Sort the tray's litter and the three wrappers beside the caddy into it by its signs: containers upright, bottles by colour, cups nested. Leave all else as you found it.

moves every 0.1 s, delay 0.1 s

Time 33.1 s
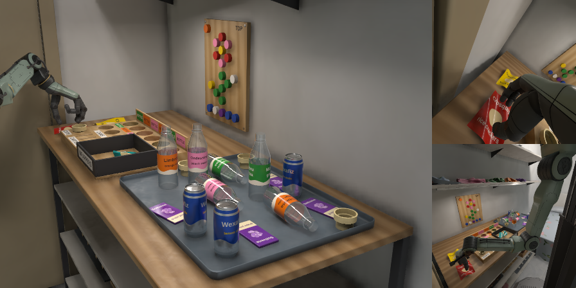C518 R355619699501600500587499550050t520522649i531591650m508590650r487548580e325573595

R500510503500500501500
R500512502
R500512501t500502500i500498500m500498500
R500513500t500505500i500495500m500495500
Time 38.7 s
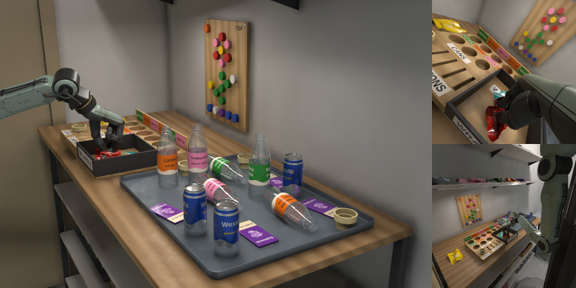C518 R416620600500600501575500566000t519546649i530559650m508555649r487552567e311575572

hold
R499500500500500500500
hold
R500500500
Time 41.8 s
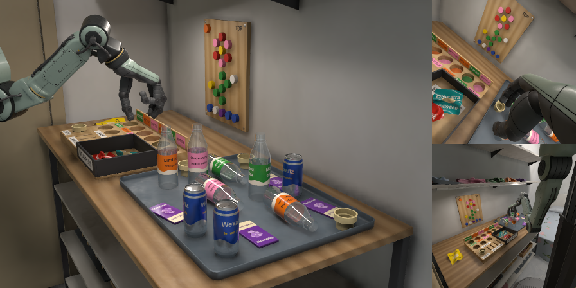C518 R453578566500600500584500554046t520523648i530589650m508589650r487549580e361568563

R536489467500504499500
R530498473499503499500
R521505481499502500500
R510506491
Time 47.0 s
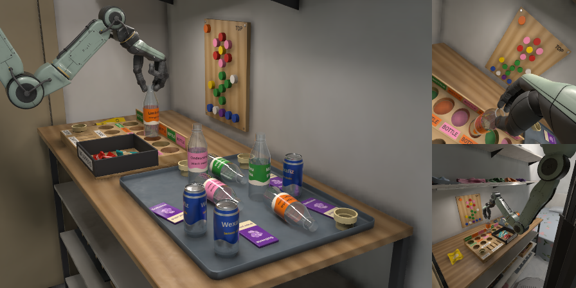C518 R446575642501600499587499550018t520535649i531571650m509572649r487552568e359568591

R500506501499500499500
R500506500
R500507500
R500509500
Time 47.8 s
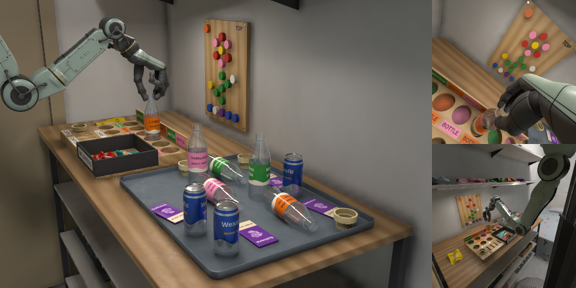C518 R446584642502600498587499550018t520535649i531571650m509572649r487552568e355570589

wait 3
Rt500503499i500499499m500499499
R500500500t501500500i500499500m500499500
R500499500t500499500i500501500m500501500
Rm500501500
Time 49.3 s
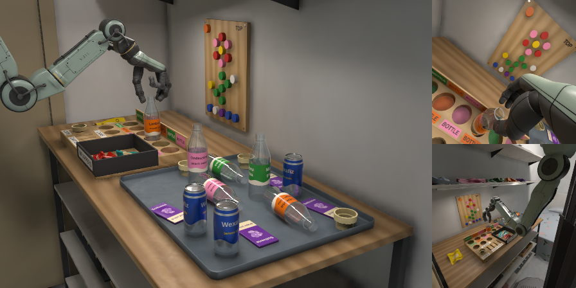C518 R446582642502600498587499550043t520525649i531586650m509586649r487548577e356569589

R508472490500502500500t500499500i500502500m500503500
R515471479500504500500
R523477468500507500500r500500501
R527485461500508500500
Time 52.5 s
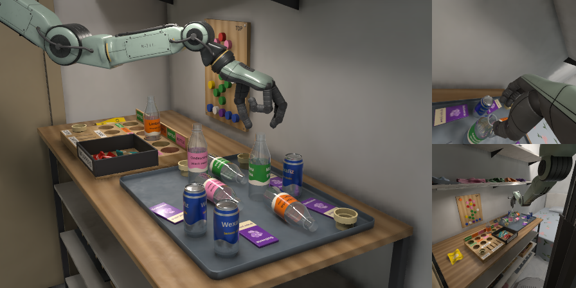C518 R530577534514599497595485474046t520524649i531588650m509589649r487549580e407531556

R500506501
R500511501499501500500t500502500i500499500m500499500
R500513501t500506500i500495500m500496500
R500514501
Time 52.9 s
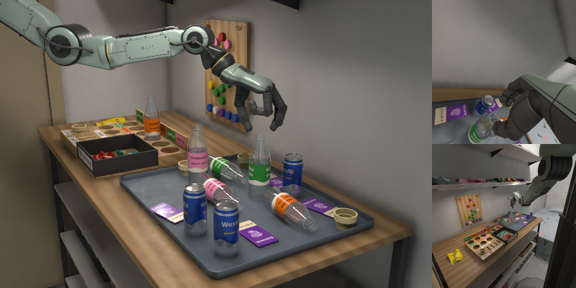C518 R530581535514599496595485473045t520525649i531588650m509589649r487549580e407531557

R500514500t500505500i500495500m500496500
R499512500t500504500i500495500m500496500
R499507500t500504500i500495500m500496500
Rt500504500i500495500m500496500
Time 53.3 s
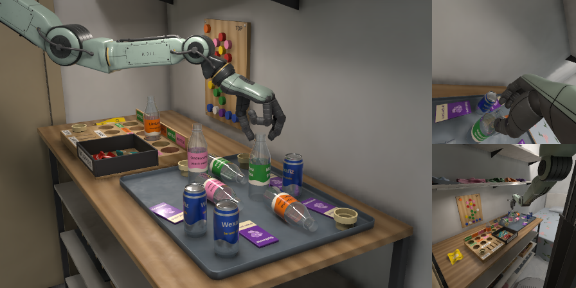C518 R530586535514599496595485473032t520531649i531581650m509583649r487549580e407532557

R500499500t500504500i500495500m500496500
Rt500504500i500495500m500496500
Rt500504500i500495500m500496500
Rt500504500i500495500m500496500
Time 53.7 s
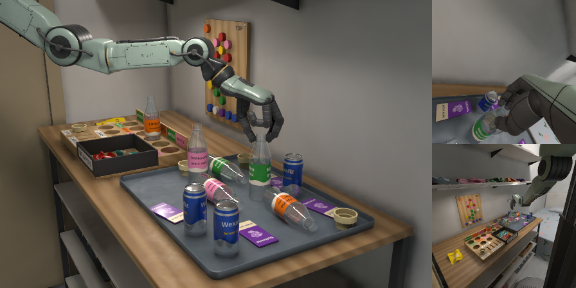C518 R530586535514599496595485473022t520536649i531575650m509578649r487549580e407532557

Rt500499500i500500499m500496501
R500500500i500501499m500496500
Rt500505499i499497500m499500500
Rt500511498i499495500m499499499r500500497
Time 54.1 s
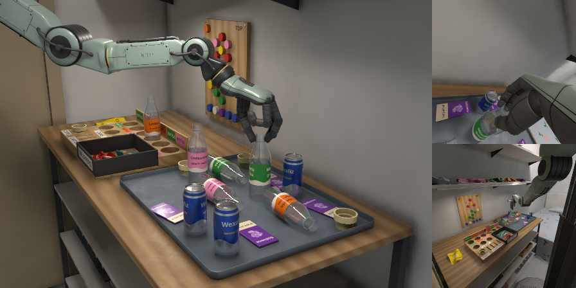C518 R530586535514599496595485473021t520534649i531575649m509575650r487549580e407531557

R500499500t500508498m500501499r500500496
R499491500m500498499
R498482501500500499500t501506498r500500497
R493476507500499498500t501507498i500496498m500496498r500500497
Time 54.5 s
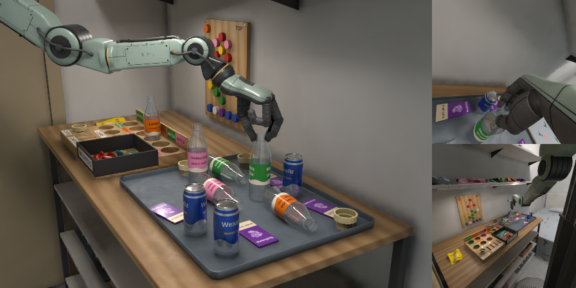C518 R530584535515599496595485473018t519538648i531573650m508577650r487549576e406533557

R487473513501499498500r500500497
R482475518501500498500t501508498i499496498r500500497
R477480524501499498500t501509498i499496499m500496499r500501497
R473484530501499498500t501510498i499495499r500501497
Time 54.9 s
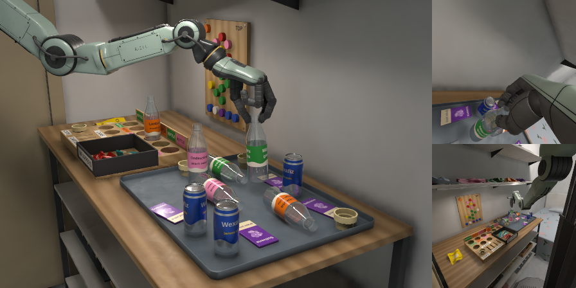C518 R522572543519598497595481474017t520538648i531572649m508576649r487549572e399542561

R470487536502499499500r500501497
R468490540502499500500r500501497
R467494542
R467496543501499501500
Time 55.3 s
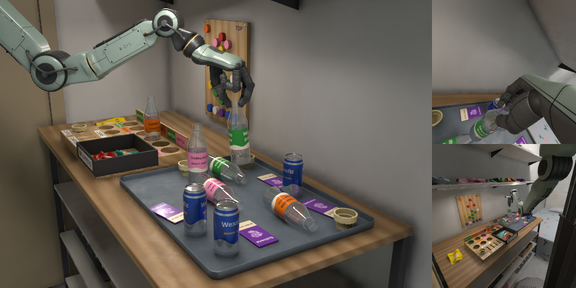C518 R508567559521598499595479475016t520539649i531572650m508576649r487550568e388553568

R465498543501499502500m500495498r500501499
R464499541500499504500
R462500539499500505500
R461501538498500505500
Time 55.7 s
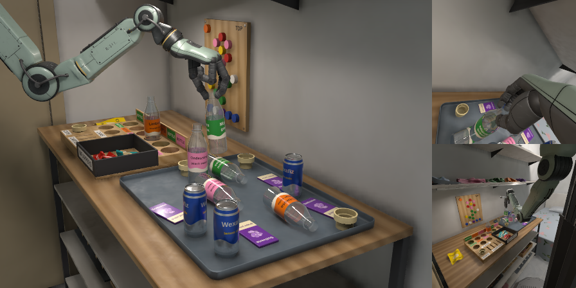C518 R492566577518598499595482476016t520539649i531572650m508576649r487551567e379560576

R460502538498500505500
R460502538498500505500
R462502539498501504500
R463503541498501503500
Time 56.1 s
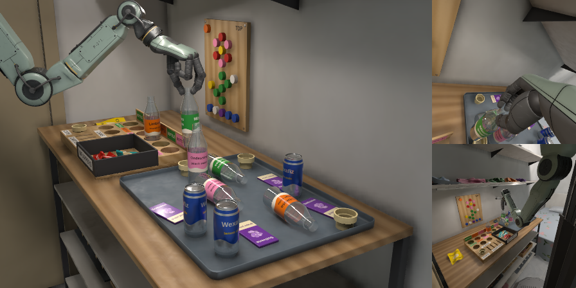C518 R476567592513599496596486476016t520539649i531572650m508576649r487551567e369565583

R466504543
R469505545500500501500
R472509546501501500500
R476513545502501498500
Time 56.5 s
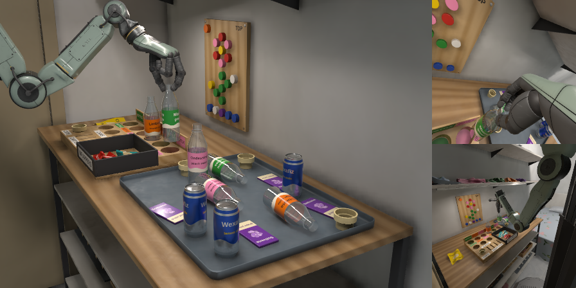C518 R460569613512599495596487474016t520539649i531572650m508576649r487551567e361567590

R482515536
R488514525501500499500
R494509513
hold
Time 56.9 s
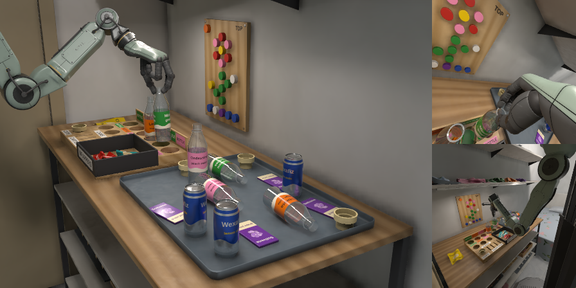C518 R454575625515599496595485474016t520539649i531572650m508576649r487551567e355569592

R500500500
hold
hold
R500500501501499501500
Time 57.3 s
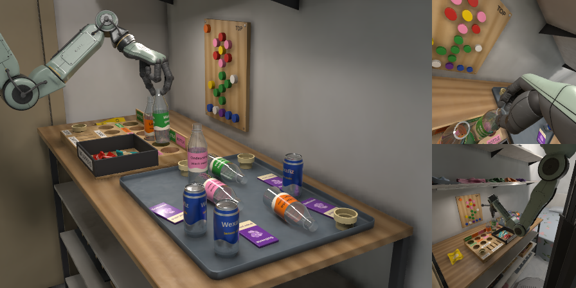C518 R454575625514599496595485474016t520539649i531572650m508576649r487551567e355569592

R501500501502499502500
R501501501502500503500
R501503501502500503500
R500505501501500502500
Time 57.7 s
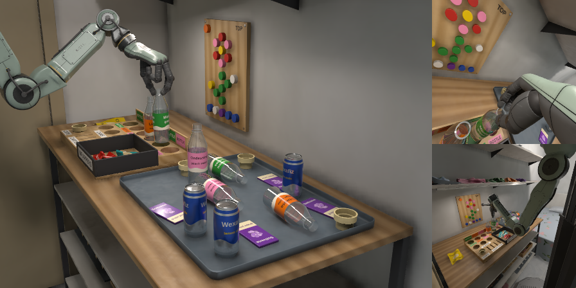C518 R454575626511599499596489474016t520539649i531572650m508576649r487551567e356568592

R500506500
R500506500
R500507500
R500509500
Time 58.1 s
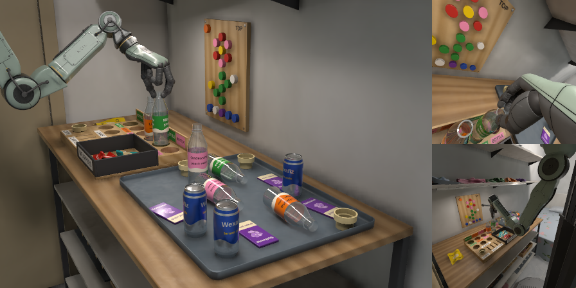C518 R455579626510600499596490474016t520539649i531572650m508576649r487551567e356569592

R500512500
R500514500
R500514500
R500509500
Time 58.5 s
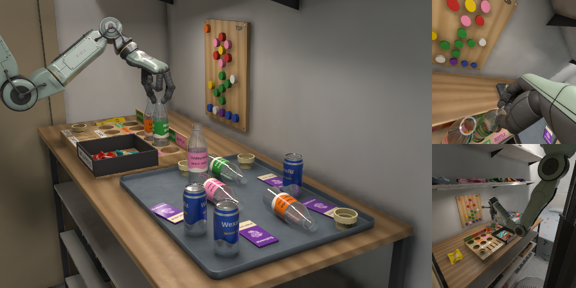C518 R455584626510600499596490474016t520539649i531572650m508576649r487551567e353570590

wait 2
Rt500505499i499497499m500498500
R500500500t500501500i500499500m500499500
Rt500499500i500501500m500501500
R500499500
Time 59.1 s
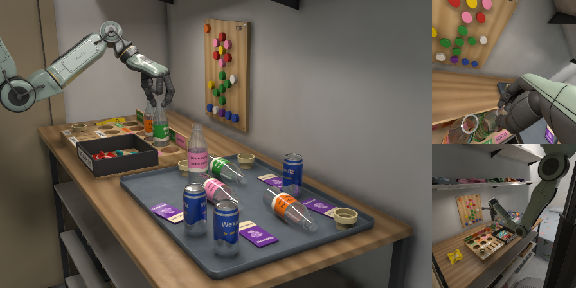C518 R455585626510600499596490474019t520537649i531573650m508576649r487551567e353570590

Rt500499500i500501500m500501500
Ri500502500m500501500
Rt500496500i500505500m500505500
Rt500491500i500511500m500510500r500498505
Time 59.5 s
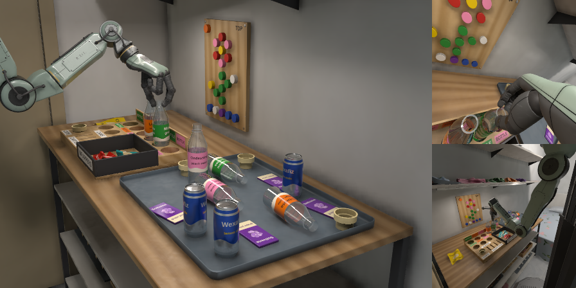C518 R455585626510600499596490474022t519536649i531575650m508578649r487551567e353570590

Rt500490500i500512500m500511500r500497508
Rm500507501r500498509
R500495500m500502501r500499507
R500487500t500501500i500499500m500497500r500500505
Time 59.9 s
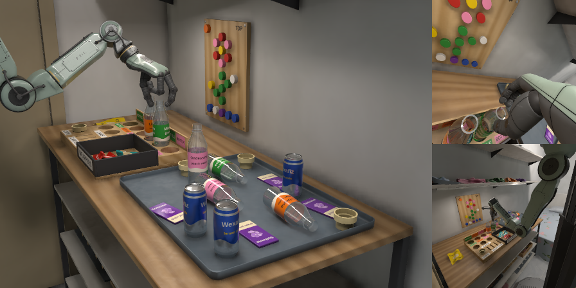C518 R455584626510599499596490474043t519526649i531587650m508589650r487549577e354570590

R503478495500499501500t500498500i500502500m500500499
R507471487m500501500
R513474475500499502500m500502500
R518482463500498503500
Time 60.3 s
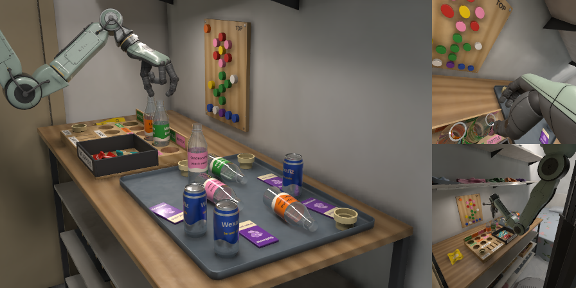C518 R458573620508600499597492475045t519525649i531589650m508588650r487549579e360568591

R522489456500498502500
R523494454500498502500
R523497454500498502500
R523499454499498502500
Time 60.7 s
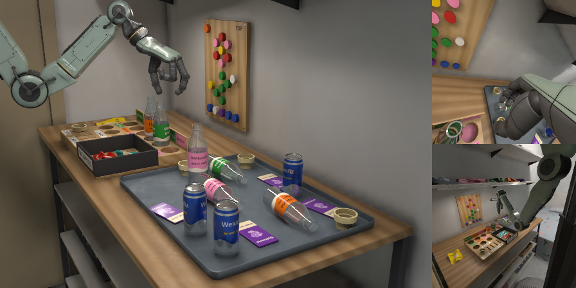C518 R468570600504600500598496479045t519524649i531589650m508589650r487549579e368565584

R523500454499498502500
R522501454500498501500
R523502454500497500500
R522504455500497501500
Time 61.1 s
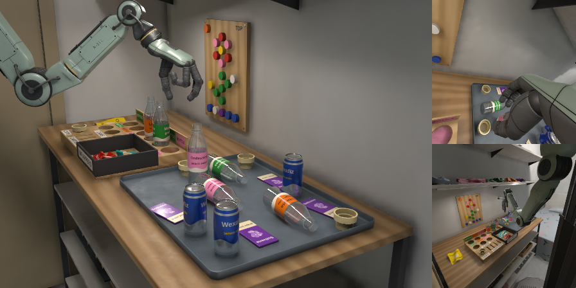C518 R478571580502600500599498483045t519524649i531589650m508589650r487549579e375562576

R522506456
R521510457500499500500
R517513465500498500500
R511513475
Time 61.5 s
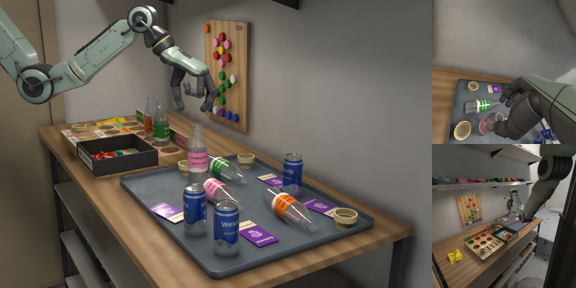C518 R488576560500600501599501486045t519524649i531589650m508589650r487549579e381558567

R506509487
R502504497
hold
hold
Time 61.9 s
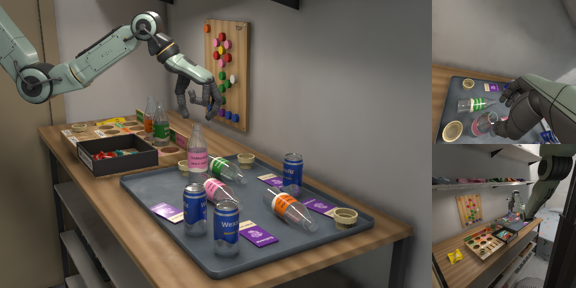C518 R489577558500600500599500486045t519524649i531589650m508589650r487549579e381558566

R499506500
R499512501499500500500t500503500i500498500m500498500
R500514501t500507500i500495500m500495500
R500513501i500495500
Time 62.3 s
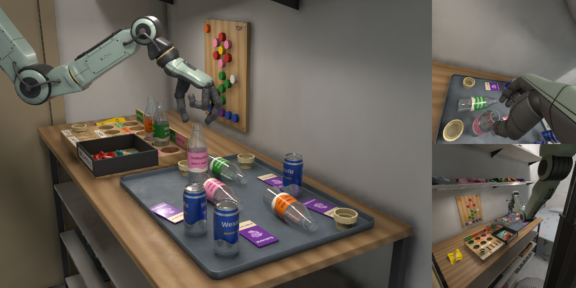C518 R489581558500600499599500486041t519527649i531587650m508587650r487549579e380559566

R500513500t500506500i500495500m500495500
R500512500t500505500i500494500m500495500
R499507500t500505500i500495500m500495500
Rt500505500i500494500m500495500
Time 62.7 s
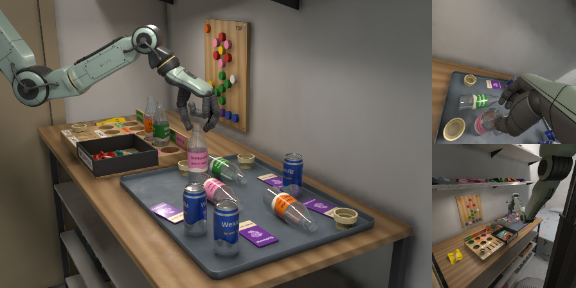C518 R488586558500600499599500486027t519534649i531580650m508580650r487549579e378560566

Rt500505500i500494500m500495500
R500500500t500505500i500494500m500495500
Rt500501500i500499500m500495500
Rt500502499i499498499m500499500
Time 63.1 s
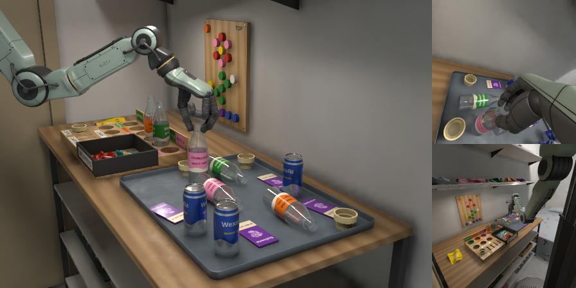C518 R488586558500600499599500486020t519536650i531575650m508575650r487549579e378560566

Rt501507498i499497499m500499499
Rt501511497i499495499m500498499r500500497
Rt501510498r500500496
Rm499497499
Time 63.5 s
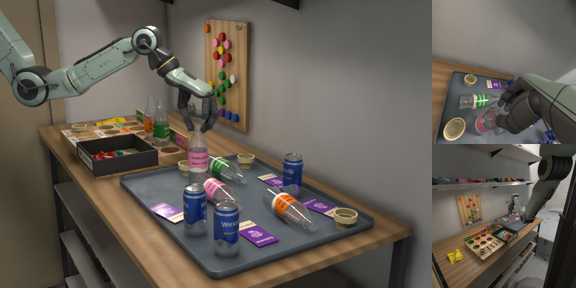C518 R488586558500600499599500486018t519539649i531575650m509575650r487549576e378560566

R500499500i499494498m499496498r500500497
R500492501r500500497
R499482502r500500497
R495471509499500500500r500501497
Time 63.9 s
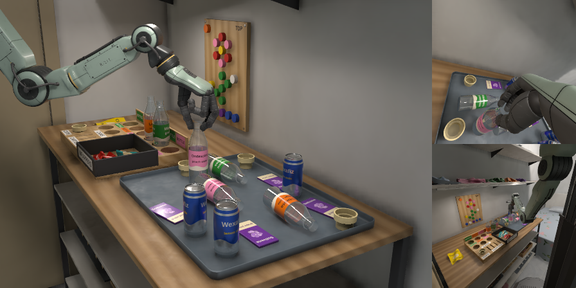C518 R488583558500600499599500486017t519538649i531575650m508574649r487549573e379560567

R490465518r500501497
R484470531499500500500t501510497r500501497
R478479541499500501500t501511497r500501497
R476489547m500496499
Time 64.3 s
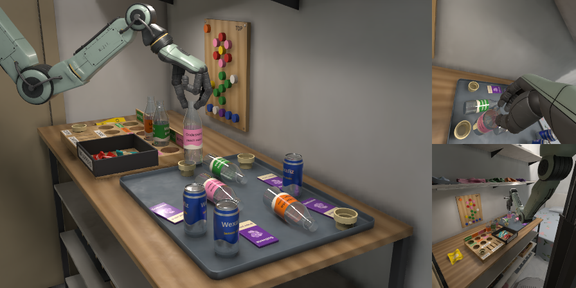C518 R482570571501600498599499486017t519539649i531575650m508575649r487550569e379560572

R475495549i499494499r500501498
R475499549501500502500t500510497r500501499
R476502548
R478507547501499500500
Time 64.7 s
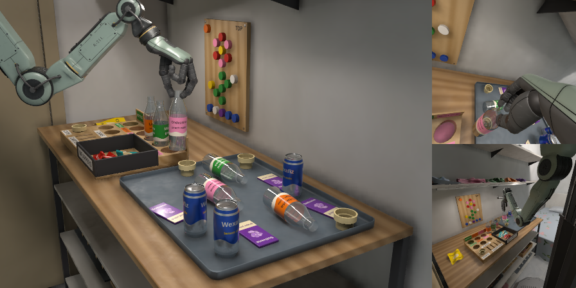C518 R469569595500600498599500486017t519539649i531575651m508575650r487551568e373563581

R480511546
R485513536502500500500
R490512524
R495508512
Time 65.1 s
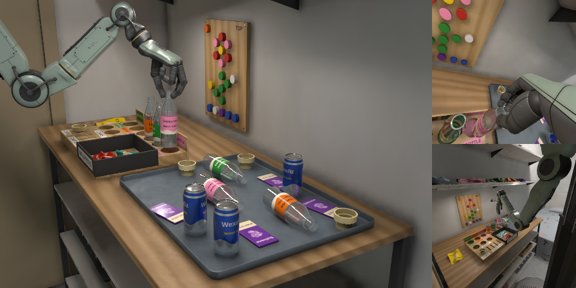C518 R464574608500600500599500486017t519539649i531575651m508575650r487551568e366566586

hold
hold
hold
R500501501501500499500
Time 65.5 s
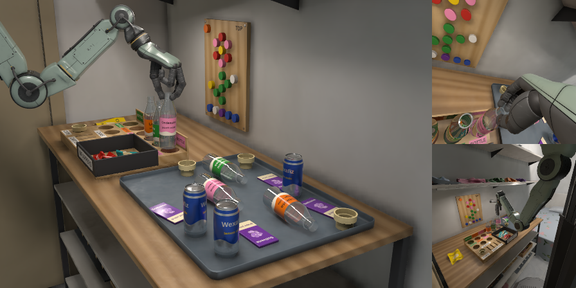C518 R463575609500600500599500486017t519539649i531575651m508575650r487551568e365566586

R500502501502499498500
R500504501501499498500
R500505500501500498500
R500506500
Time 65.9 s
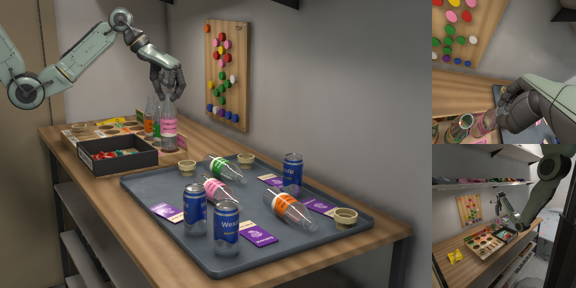C518 R463577610503600502599498487017t519539649i531575651m508575650r487551568e363567585

R500507500
R500510500
R500512500
R500514500
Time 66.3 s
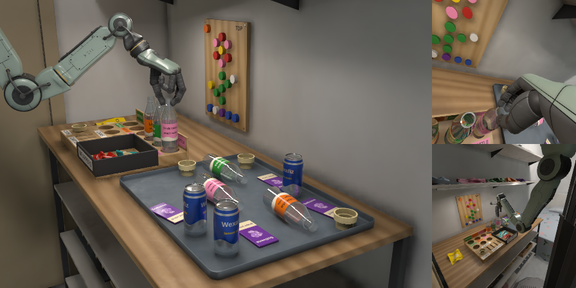C518 R464581610503600502599497487017t519539649i531575651m508575650r487551568e361568584

R500513500
R500508500
hold
hold
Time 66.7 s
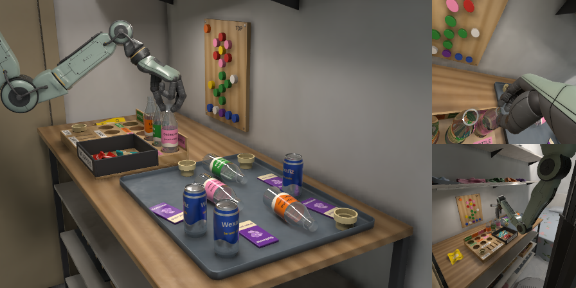C518 R464585610503600502599497487017t519539649i531575651m508575650r487551568e359569584

hold
Rt501505499i500497499m500498499
R500499501t500499500i500499500m500499500
Ri500501500m500501500
R500498500
Rt500500499i500502500m500502500
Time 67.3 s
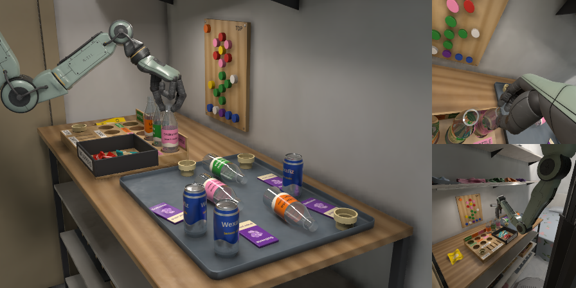C518 R464585610503600502599497487020t518537649i531575651m508575650r487551568e359569584

Rt500499500
Rt500495500i500506500m500505500r500500501
Rt501492500i499508499m500508500r500498506
Rt501490500i500509499m500510500r500497508
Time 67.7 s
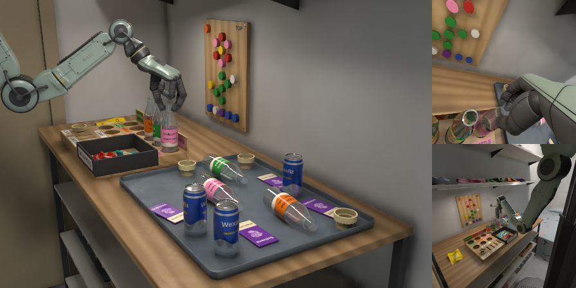C518 R464584610503600502599497487026t518534649i531579651m508579650r487551568e359569584

R499497500r500497508
R499490500i500503500m500503500r500499506
R501483496500502500500t500499500i500500501m500499500r500500504
R502480488500507501500t500496500i500503500m500502500
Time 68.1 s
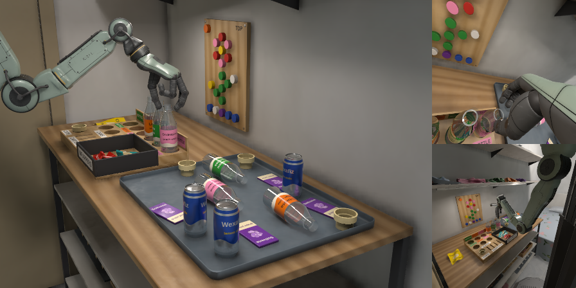C518 R463581609503600502599497486042t519526649i531587650m508587650r487548578e361568584

R504487479499511501500t500493500i500506500m500506500
R507504471499515502500t500490500i500510500m500510500
R510520468500518502500t500489500i500510500m500511500
R513530470500518502500i500507500
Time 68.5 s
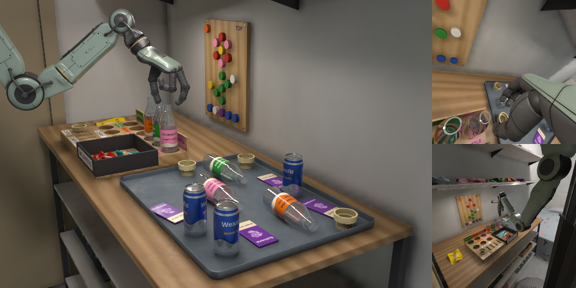C518 R466580599501600502595499468057t519518649i531594650m508594650r487548579e364567583

R515535473499518501500
R517539473499519500500
R518541474499518500500
R518541474499515500500
